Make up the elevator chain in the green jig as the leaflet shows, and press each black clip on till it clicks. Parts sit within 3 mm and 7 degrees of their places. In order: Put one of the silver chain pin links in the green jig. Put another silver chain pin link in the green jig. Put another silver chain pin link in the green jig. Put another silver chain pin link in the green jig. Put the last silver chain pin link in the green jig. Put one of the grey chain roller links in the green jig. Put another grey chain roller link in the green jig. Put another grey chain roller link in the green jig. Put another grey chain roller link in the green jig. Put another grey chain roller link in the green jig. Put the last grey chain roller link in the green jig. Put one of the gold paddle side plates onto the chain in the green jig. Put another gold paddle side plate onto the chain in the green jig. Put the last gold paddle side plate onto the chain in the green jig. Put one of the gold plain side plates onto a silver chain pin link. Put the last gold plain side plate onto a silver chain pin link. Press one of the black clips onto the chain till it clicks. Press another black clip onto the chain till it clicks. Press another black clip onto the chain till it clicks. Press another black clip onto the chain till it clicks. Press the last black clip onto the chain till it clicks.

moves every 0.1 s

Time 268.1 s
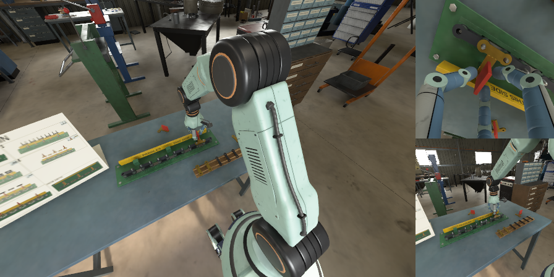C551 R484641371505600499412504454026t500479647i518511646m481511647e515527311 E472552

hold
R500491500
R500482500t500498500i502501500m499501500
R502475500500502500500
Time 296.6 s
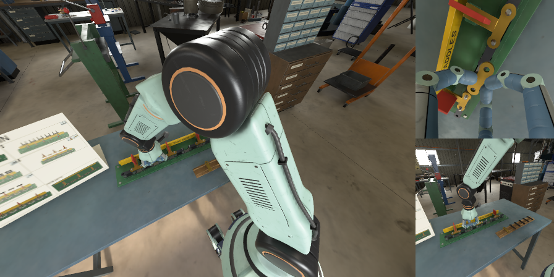C551 R437641333490598519541521411009t500480634i507505632m494506631e501522291 E472552

R493511501502494500500
R500506500
R501502500
hold
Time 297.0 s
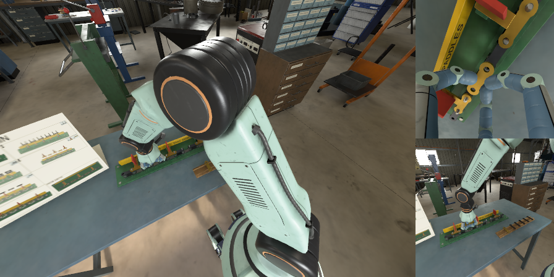C551 R435644334489597520545523414009t500480634i507505632m494506631e499524292 E472552

hold
R500501500
R500503499499501501500
R500504499
R500504500500500501500
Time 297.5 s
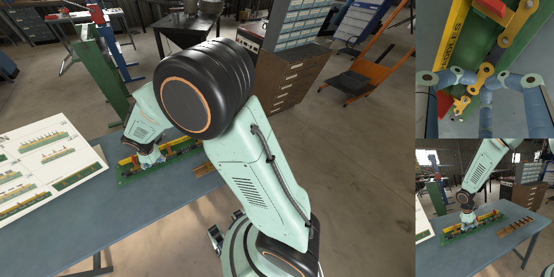C551 R435646333488597519544522413009t500480634i507505632m494506631e499524292 E472552

R500505500
R500505500
R500505500
R500500500
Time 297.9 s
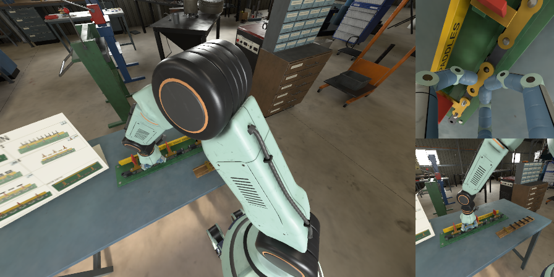C551 R435647333487597519544523413007t500480633i506504631m494504630e498525293 E472552

hold
Rt500505497i496498498
hold
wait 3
R500497500
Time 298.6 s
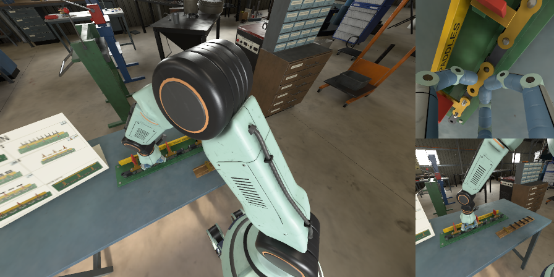C551 R435647333488597519544523413007t500480634i506504631m494504631e498525293 E472552

R500494500
R500494500
R500496500
R500497500
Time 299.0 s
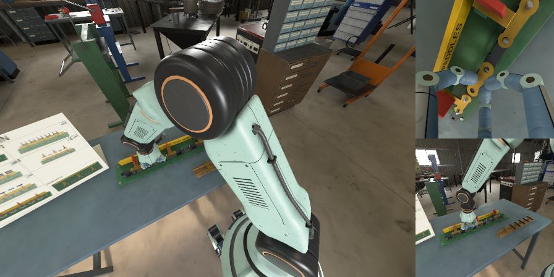C551 R435645333488597519544523413007t500480634i506504631m494504631e499524292 E472552

hold
R500500500
hold
hold
R500502500502500498500
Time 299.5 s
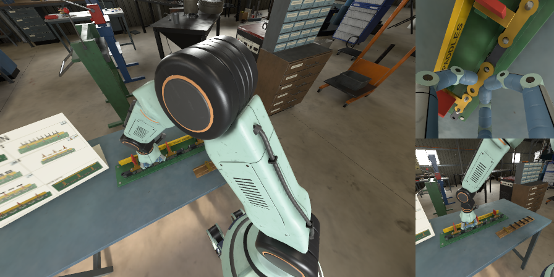C551 R435645333488597520544523413007t500480634i506504631m494504631e499524292 E472552

R500504500504500496500
R499504500
R500504500501500499500
R500505500
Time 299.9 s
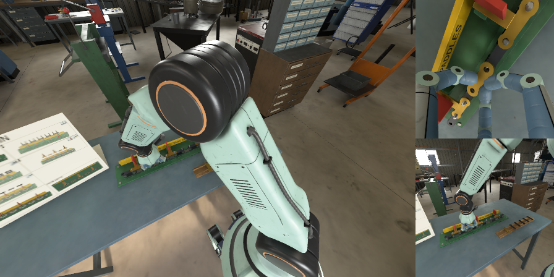C551 R435646334491597523545524414007t500480634i506504631m494504631e497525292 E472552

R500506500
R500506500
R501505500i497498498m503498499
R501503500t500503497i501500499m499500500
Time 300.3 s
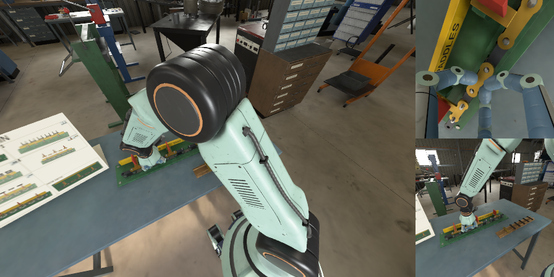C551 R435648334491597523545525414007t500480634i506504631m494504631e496526293 E472552

R500500500t500499498i509505501m491504501
Rt500496500i514507502m486507502
Rt500496500i514507502m486507502
Ri508504501m492505501
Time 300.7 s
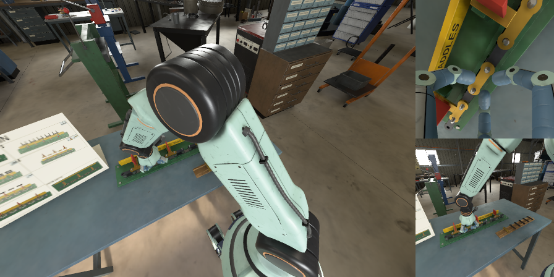C551 R435648334491597523545524414029t500477633i519511633m481511632e496526293 E472552

hold
hold
R500490500t500503500i499500500m501500500
R502480500500502500500t500506498i496498498m504498498
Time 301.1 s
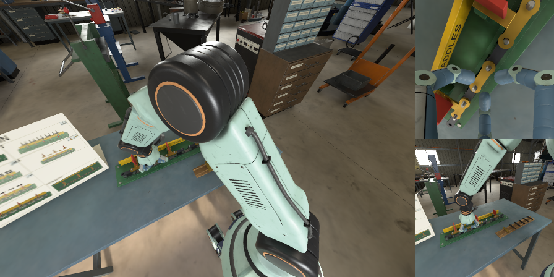C551 R436645334491597523545524414030t500477633i520512633m479512632e497525292 E472552

R511479499498507501500t500502500i498499500m502499500
R522484499497513502500t500501499i498499499m502499499
R536490499495523504500t500498501i501500501m499500501
R548496499493532504500i500500501m500500501
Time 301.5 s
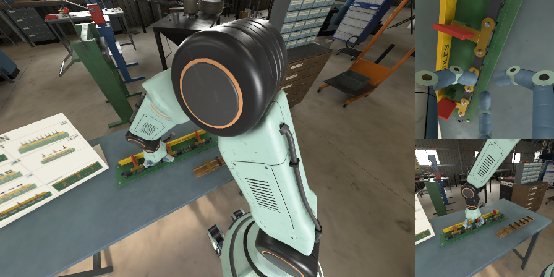C551 R448639333492598520519521404027t500479632i518511632m481511632e506519290 E472552

R553500498491537504500t500499501
R552502498491538504500
R550503498492539502500
R550504498493539501500
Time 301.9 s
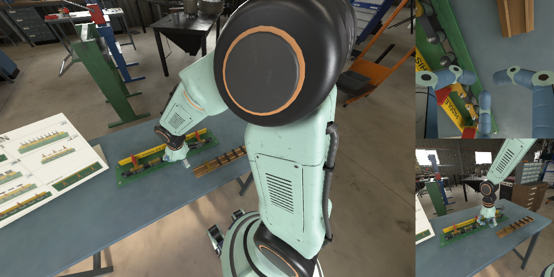C551 R471640332496599511461508408027t500478633i518511633m481511633e517514288 E472552

R551504498493539501500
R551505498493538500500
R550508499494535499500
R545511499495529498500
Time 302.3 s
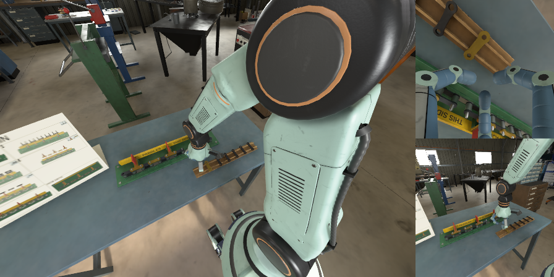C551 R493643331499600503418501442027t500478633i518511633m481511633e525511288 E472552

R530512499497519499500
R514510499498510499500
R505506500
hold
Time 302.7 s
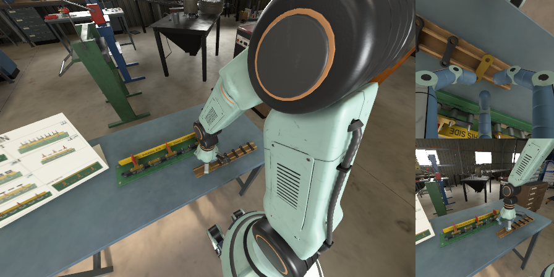C551 R499647330500600500411500454027t500478633i518511633m481511633e526512290 E472552

hold
hold
R500506500
R499511501
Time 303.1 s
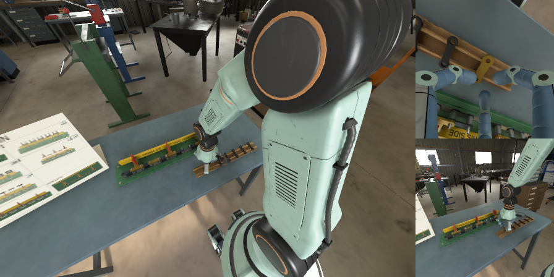C551 R499648330500600500411500454027t500478633i518511633m481511633e525512291 E472552

R499515501
R499516500
R500514499
R500509500
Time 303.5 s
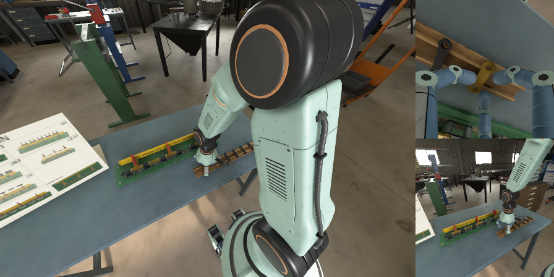C551 R499654330500600500411500454027t500478633i518511633m481511633e522515296 E472552

R500504500
hold
hold
Rt500505500i495497500m504497500
hold
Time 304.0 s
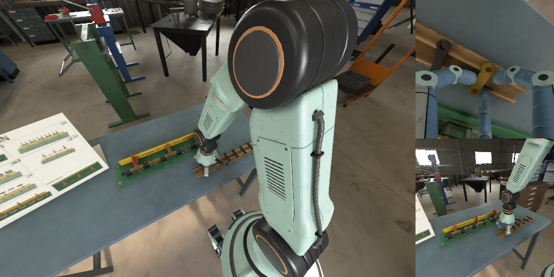C551 R498655330500600500411500454025t500479633i518510633m482510633e521516297 E472552

Rt500505500i495497500m505497500
Rt500499500i495497500m505497500
Ri495496499m500500499
Rt500499499i495496499m499500499
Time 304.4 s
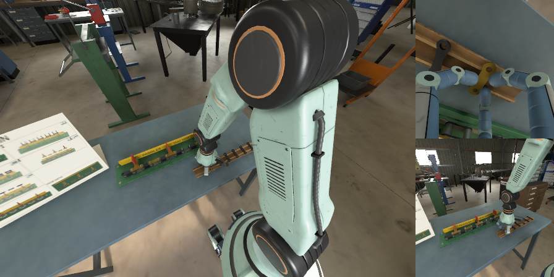C551 R498655330500600500411500454017t500481633i512508634m487508633e521516296 E472552

Rt500503498i498498498m502498498
Rt500506497i497498496m506496497
R500499500i498498497
R500495500t500504498m503497498
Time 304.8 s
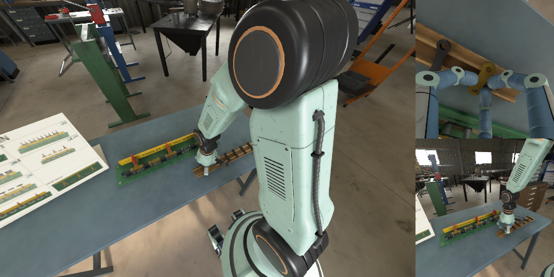C551 R499655330500600500411500454013t500481633i509508632m489508631e522515296 E472552

R500489500t500504498i498496498m502497499
R500480500
R500474500
R500477500
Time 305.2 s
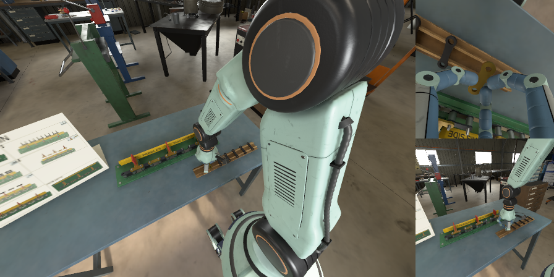C551 R498647330500600500411500454012t500481633i509507632m490507631e525512290 E472552

R500484500
R500492500
hold
hold
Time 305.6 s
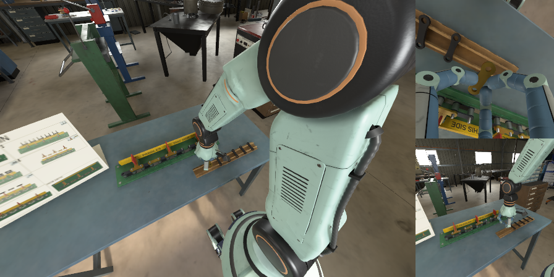C551 R498643330500600500411500454012t500481633i509507632m490507631e528510287 E472552

hold
R492498507500509499500
R484497515499520499500
R479497520498529499500
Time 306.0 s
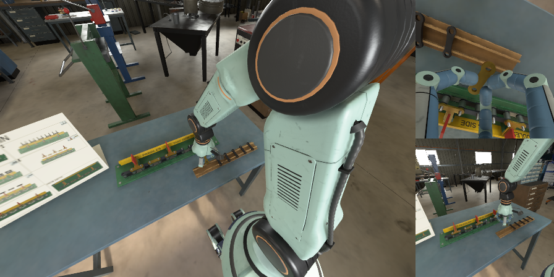C551 R494642335501600499404501473012t500481633i509507632m490507631e526511289 E472552

R476496521498535499500
R476495521498537498500
R478496520498538498500
R478497520498539498500
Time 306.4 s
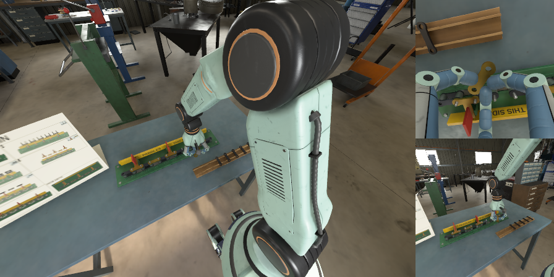C551 R484640344503600495404504529012t500481633i509507632m490507631e520516296 E472552

R478497519498538497500
R477497520499539496500
R477499521499537496500
R479504519499532497500
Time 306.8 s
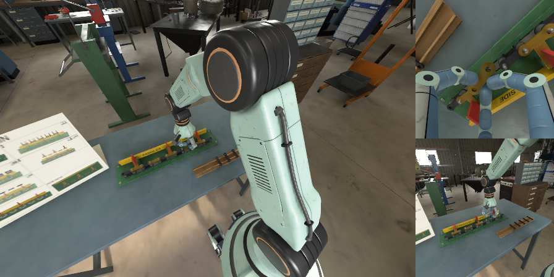C551 R474639353505599490436511576012t500481633i509507632m490507631e513522303 E472552

R482509516499526498500
R489511509500516498500
R497510503500506499500
R500506500
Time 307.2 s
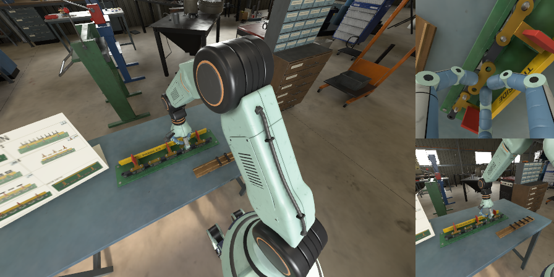C551 R470644356505599488453513587012t500481633i509507632m490507631e509528309 E472552

R500502500501500501500
R500500500
R500500500500500500500
hold
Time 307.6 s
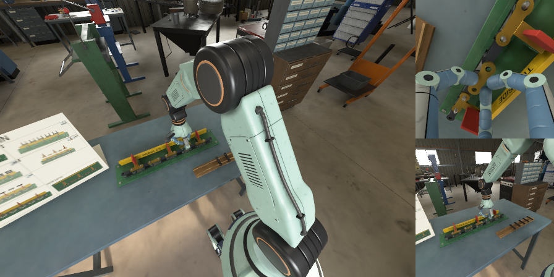C551 R470644356505599489453512587012t500481633i509507632m490507631e509528309 E472552

hold
R501501499
R502503498501501500500
R502505498
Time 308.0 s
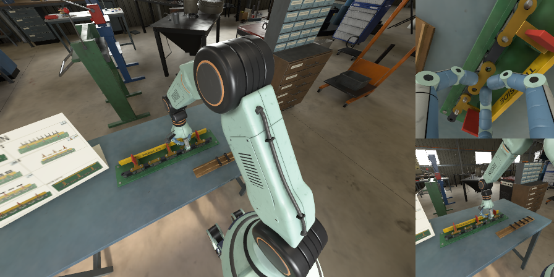C551 R470645356505599489454512588012t500481633i509507632m490507631e509528309 E472552

R501505499
R500506500
R500506500
R500505500
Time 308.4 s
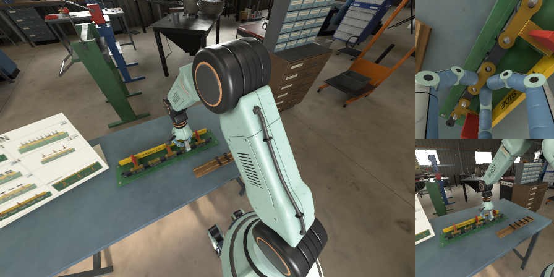C551 R470647355505599490454511588012t500481633i509507632m490507631e508529309 E472552

R500504500i499497498
R500503500t500502498i502499499m498499499
Rt500498499i508502501m493502501
Rt500495500i512504502m489504502
